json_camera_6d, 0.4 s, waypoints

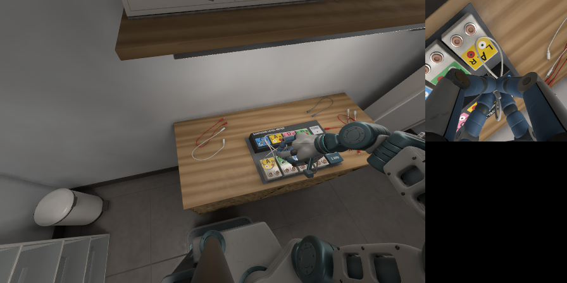R 290 47 589, -30 22 93, -33 -94 12, 5, tips 0 -12 155, 11 0 158, 0 12 157, -12 0 158. Base. Head 78 60. Camera 698, 0 -50 -87
{"arm": {"position": [0.290, 0.047, 0.589], "rotation": [-0.894, 0.271, -0.358, -0.332, -0.936, 0.118], "gripper": 0.005, "thumb": [0.000, -0.012, 0.155], "index": [0.011, 0.000, 0.158], "middle": [0.000, 0.012, 0.157], "ring": [-0.012, 0.000, 0.158]}, "base": [0.000, 0.000, 0.000], "head": [1.363, 1.048]}

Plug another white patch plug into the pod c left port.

{"arm": {"position": [0.404, 0.036, 0.605], "rotation": [-0.667, 0.645, -0.373, -0.630, -0.755, -0.180], "gripper": 0.000, "thumb": [0.000, 0.015, 0.136], "index": [-0.033, 0.000, 0.118], "middle": [0.000, -0.030, 0.120], "ring": [0.032, 0.000, 0.118]}, "base": [0.000, 0.000, 0.000], "head": [1.362, 1.048]}
